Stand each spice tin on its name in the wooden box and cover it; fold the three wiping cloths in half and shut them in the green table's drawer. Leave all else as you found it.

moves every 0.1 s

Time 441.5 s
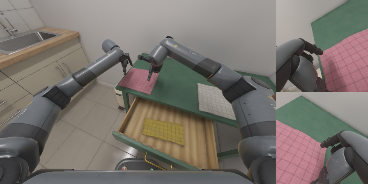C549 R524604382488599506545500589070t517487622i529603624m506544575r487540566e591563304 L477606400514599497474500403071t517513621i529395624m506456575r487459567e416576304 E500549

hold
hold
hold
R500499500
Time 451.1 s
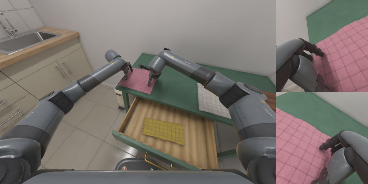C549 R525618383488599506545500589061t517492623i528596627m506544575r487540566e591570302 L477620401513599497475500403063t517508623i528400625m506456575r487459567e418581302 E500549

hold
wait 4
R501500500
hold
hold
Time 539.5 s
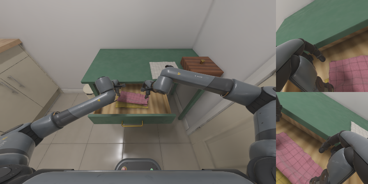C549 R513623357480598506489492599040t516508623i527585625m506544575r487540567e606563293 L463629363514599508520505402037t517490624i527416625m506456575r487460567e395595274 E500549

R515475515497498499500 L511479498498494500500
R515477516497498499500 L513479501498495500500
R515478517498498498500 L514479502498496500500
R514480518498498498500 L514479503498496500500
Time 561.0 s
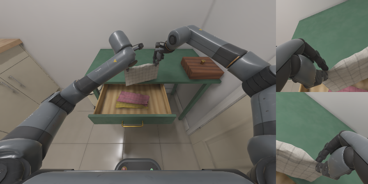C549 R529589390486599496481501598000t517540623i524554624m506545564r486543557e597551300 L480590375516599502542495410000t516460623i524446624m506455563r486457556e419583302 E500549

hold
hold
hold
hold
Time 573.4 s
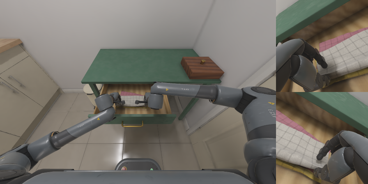C549 R513643347486599506511496599008t517529624i525563625m506544575r487540567e600568297 L463645347513599506513504401007t517471623i525437625m506456575r487460567e394604257 E500549

R499498497497500500500 L501499497497500499500
R499499497497500500500 L500499498497500499500
R500499498497500500500 L500499497496500500500
R499499497497500501500 L501499497497500500500
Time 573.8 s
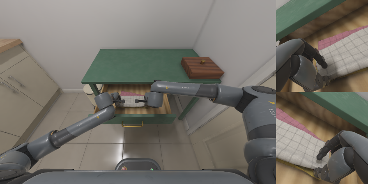C549 R513642346487599501511500599008t517529624i525563625m506544575r487540567e599567297 L463644345514599501513499401007t517471623i525437625m506456575r487460567e394604258 E500549

R499499496497500501500 L501500496497500500500
R499500494 L501501494
R499500494 L502501494
R499502493 L501502493
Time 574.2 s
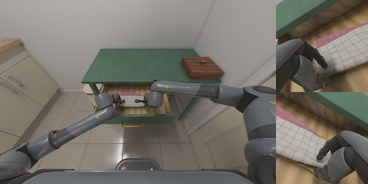C549 R513642343486599499512503599008t517529624i525563625m506544575r487540567e600567297 L464644343514599498513497401007t517471623i525437625m506456575r487460567e394604258 E500549

R499502492 L501502492
R498502492 L501502492
R499502492 L501501493
R499500493 L501500494
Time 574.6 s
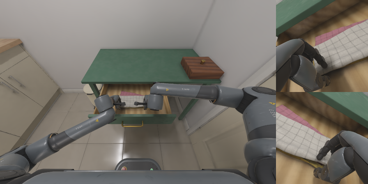C549 R512643340486599499511503599008t517529624i525563625m506544575r487540567e600568297 L464645340514599499513497401007t517471623i525437625m506456575r487460567e393605256 E500549

R500498496 L501498496
R500495499 L500495498
R500493500 L500493499
R500492500 L500492500
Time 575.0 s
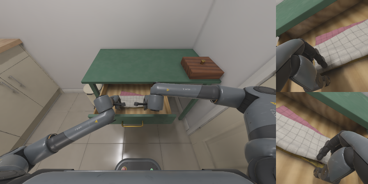C549 R512641339486599499511503599008t517529624i525563625m506544575r487540567e600567296 L465643338514599498513497401007t517471623i525437625m506456575r487460567e393604255 E500549

R500492500 L500492501e497496503
R500492500 L500492501e497496503
R500493501 L500494500e498497502
R500495501 L500495500
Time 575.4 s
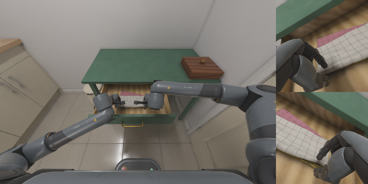C549 R512638339486599499511503599008t517529624i525563625m506544575r487540567e601566297 L465640339514599499513497401007t517471623i525437625m506456575r487460567e392603257 E500549

R500497500 L500497500
L500498500
hold
hold
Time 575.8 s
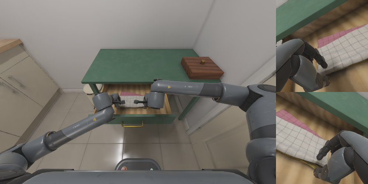C549 R512637339486599499511503599008t517529624i525563625m506544575r487540567e601565297 L465639339514599498513497401007t517471623i525437625m506456575r487460567e392603257 E500549

hold
R500497500t500494500i500505500 L500495500501500500500
R500494500t500489500i501511500 L499489499503500500500
R501491501t500484500i501516500 L498483499505501501500
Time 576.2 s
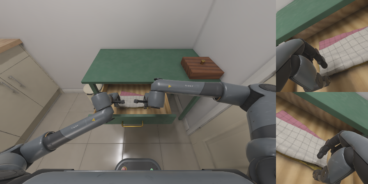C549 R512636339486599499511503599018t517522624i526570625m506544575r487540567e601565296 L464636339514599501513500401007t517471623i525437625m506456575r487460567e392602257 E500549

R501488501t500482500i502518500 L497478499506501502500
R501485501t500481500i502518500 L496475498507501503500
R502484502t500481500i502518500 L495475497508501503500
R502484502t500485500i501514500 L494481495510501503500
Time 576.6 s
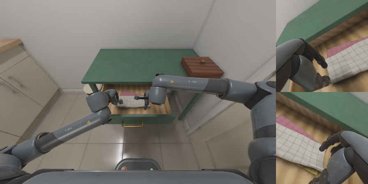C549 R513629340486599499511503599053t517500624i528593625m506544575r487540567e602561296 L462626338510599513511512401007t517471623i525437625m506456575r487460567e389600256 E500549

R502483502 L494487492512500503500
R503483502 L493492490513500503500
R505485502 L493496490513501502500
R506486502500500499500 L492497490512501502500
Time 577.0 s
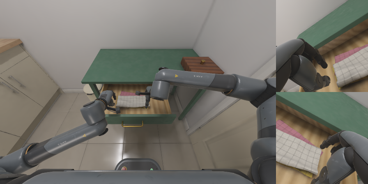C549 R514622341486599499512503599061t517494624i528599625m506544575r487540567e604557295 L459622335506595532509531405007t517471623i525437625m506456575r487460567e386598247 E500549

R507486502 L492497490512501502500e491491477
R509486503500500499500 L493497490513501503500e491490477
R510487503500500498500 L493498489513501503500e494491476
R511487503 L492497489513501502500
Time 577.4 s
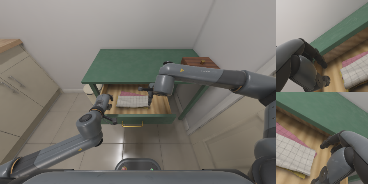C549 R518616342488599499511503599061t517494624i528599625m506544575r487540567e606554293 L456621330502587549505549413007t517471623i525437625m506456575r487460567e382594236 E500549

R511487503501501499500 L492497490513501502500
R511487503501501499500 L493498490512501503500
R511488503500500498500 L493499489512501503500
R511488503500500498500 L494501486513501502500
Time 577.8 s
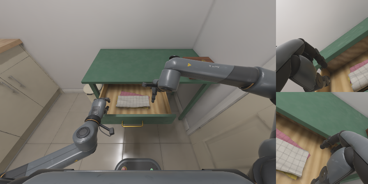C549 R523611343490599500512502599061t517494624i528599625m506544575r487540567e609550290 L453619326500576564501564424007t517471623i525437625m506456575r487460567e381590226 E500549

R512488503 L496503483513500501500
R511488503501500499500 L498505481513500500500
R511488503 L500507479513500500500
R512489502500501498500 L500509478513500500500
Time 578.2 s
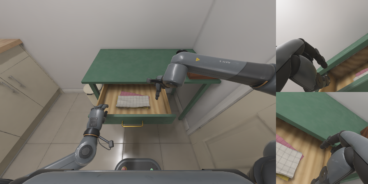C549 R529605345491600501513500599061t517494624i528599625m506544575r487540567e612547286 L452622317499562578501578438007t517471623i525437625m506456575r487460567e381588218 E500549

R513490501 L500509477513500500500
R513491502 L500509478513500500500
R514492501500500498500 L501510479513500500500
R515493501500501498500 L502514482512500500500
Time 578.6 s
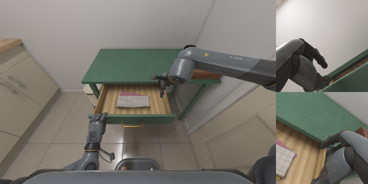C549 R535601345494600501513500599061t517494624i528599625m506544575r487540567e614544282 L452626308499546589501589454007t517471623i525437625m506456575r487460567e383589214 E500549

R515494500500501498500 L504519486510500500500
R515496499500501498500 L506524491508501500500
R516497499500501498500 L507528495506501500500
R517497499499501498500 L508531497504500500500
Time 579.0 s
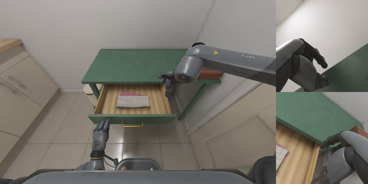C549 R542600345497600501515500599061t517494624i528599625m506544575r487540567e617541277 L455637304500535594500594465007t517471623i525437625m506456575r487460567e388597214 E500549

R516496499499501498500 L508532499504500500500
R515496499500501498500 L507529501503500500500
R512497499 L506525503502500500500
R509498499500500499500 L504518504
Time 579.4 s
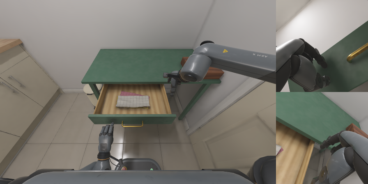C549 R548598345499600500516500599061t517494624i528599625m506544575r487540567e619539272 L457649305499530595500595470007t517471623i525437625m506456575r487460567e395606217 E500549

R507499500 L502512504
R503499500 L501506503
hold
hold
hold
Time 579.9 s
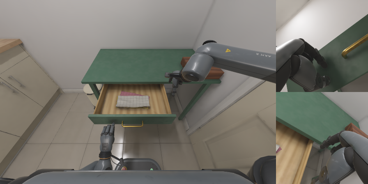C549 R549598344500600500516500599061t517494624i528599625m506544575r487540567e620539271 L458651306499531595500595469007t517471623i525437625m506456575r487460567e397608218 E500549

L500500502
L500500505
L500500506
L500500506
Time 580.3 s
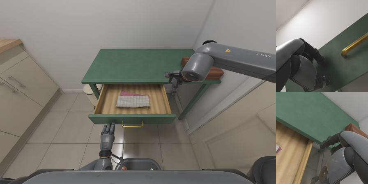C549 R549598344500600500516500599061t517494624i528599625m506544575r487540567e620539271 L458651308499531595500595469007t517471623i525437625m506456575r487460567e397609219 E500549

L500500506
L500500507
L500500510i500498501
L499501514
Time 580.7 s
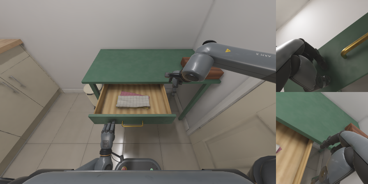C549 R549598345500600501516499599061t517494624i528599625m506544575r487540567e620539271 L458650310500530595500595470006t517471623i525441623m506456575r487460567e397609220 E500549

L499502519i500495502
L499503522i501493502
R501501502499501500500 L500503525i501492503
L500502527i501492503
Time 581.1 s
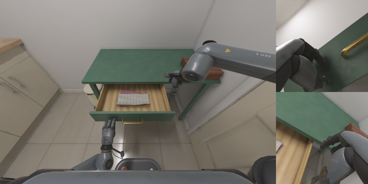C549 R549598345500600500517500599061t517494624i528599625m506544575r487540567e620539271 L458650316499530595500595470006t517471623i525440624m506456575r487460567e398611224 E500549

R500501502 L500502528i501492503
L500502529i501491502
L500501530i501490502
R500501502 L500501531i501490502
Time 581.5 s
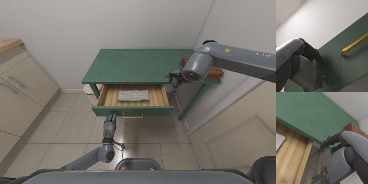C549 R549598345500600500517500599061t517494624i528599625m506544575r487540567e620539271 L457650325499530595500595470006t517471623i525440624m506456575r487460567e399613229 E500549

L500501530i501489503
L501501530i501489503
L501501530i501488503
L501500530i501488503
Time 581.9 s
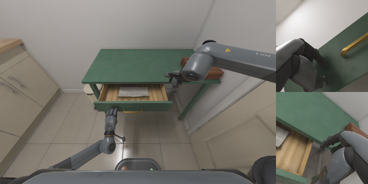C549 R549598345500600500517500599061t517494624i528599625m506544575r487540567e620539272 L457651335499530595501595470006t517471623i525439624m506456575r487460567e401615234 E500549

L501500530i501488503
L501500530i501487503
L501500530
L502500530i501486503
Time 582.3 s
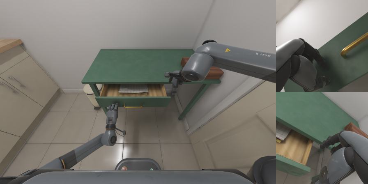C549 R549598345500600500517500599061t517494624i528599625m506544575r487540567e620539271 L457651345499530595501595470006t517470623i525439625m506456575r487460567e403616241 E500549

L502500530
L502499530i501486502
L502499530i501486502
L502499530i501485502
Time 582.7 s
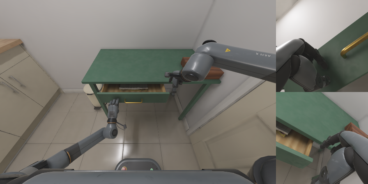C549 R549598345500600500517500599061t517494624i528599625m506544575r487540567e620539271 L457651355499530595501595470006t517470623i525439624m506456575r487460567e406617247 E500549

L502499530499501500500
L502499530i501484503
L502499530
L503499529
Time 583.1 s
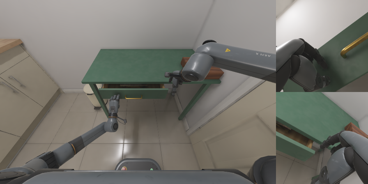C549 R549598345500600500517500599061t517494624i528599625m506544575r487540567e620539271 L457651365500530595501595470007t517470623i525438624m506456575r487460567e409617255 E500549

L503499528i501484503
L503499526i501484503
L502498524i501484503
L503498522500500501500
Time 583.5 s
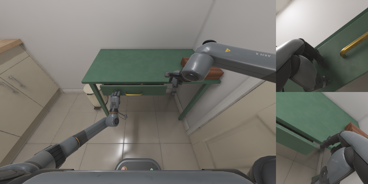C549 R549598345500600500517500599061t517494624i528599625m506544575r487540567e620539271 L457651374499531595501595469007t517470623i525438625m506456575r487460567e412617261 E500549

L503498520
L503498518i501483502
L502499515
L502498513
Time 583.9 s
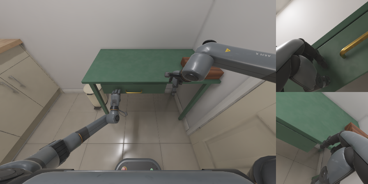C549 R549598345500600500517500599061t517494624i528599625m506544575r487540567e620539271 L457651379499530595500595470007t517470623i525437625m506456575r487460567e414616265 E500549

L503498510
hold
Li502483502
hold
L502499507i502483502
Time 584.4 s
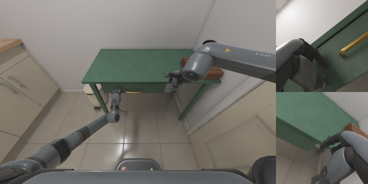C549 R549598345500600500517500599061t517494624i528599625m506544575r487540567e620539271 L457651380499530595500595470007t517471623i525437624m506456575r487460567e414616266 E500549

L502498508
L502498510
L502498511
L502499512i501483503
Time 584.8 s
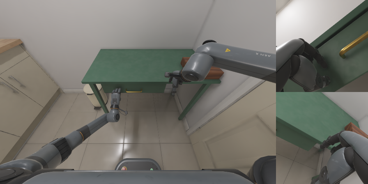C549 R549598345500600500517500599061t517494624i528599625m506544575r487540567e620539271 L457651381499530595500595470007t517471623i525437624m506456575r487460567e415616267 E500549

L502498512
L502498511
L502498511
L502498511i501483503
